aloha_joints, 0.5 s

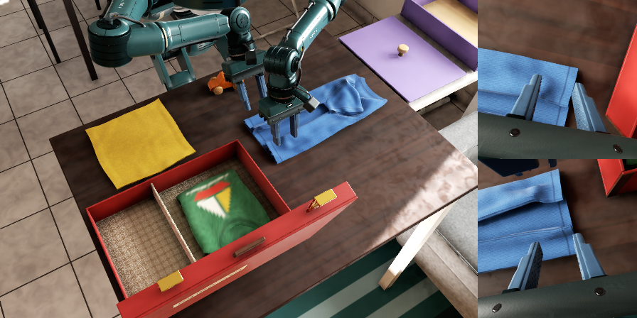R joints 106 38 -104 131 -115 83 99, 420 -117 83, 52 -3 -86, -6 -100 1, 40. L joints 95 -11 -94 53 85 -83 -118, 545 -114 71, 23 -1 -97, -5 -100 0, 40. Torso joints 258. Base. Camera 1060 -591 924, -49 32 -81, 55 83 0
[1.652, -0.193, -1.634, 0.929, 1.480, -1.446, -2.061, 0.37, 1.851, 0.663, -1.823, 2.290, -2.000, 1.441, 1.735, 0.37, 0.258, 0.000, 0.000, 0.000]

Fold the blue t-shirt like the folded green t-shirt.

[1.622, -0.206, -1.655, 0.929, 1.452, -1.416, -2.042, 0.37, 1.795, 0.651, -1.895, 2.303, -2.133, 1.416, 1.797, 0.37, 0.259, 0.000, 0.000, 0.000]
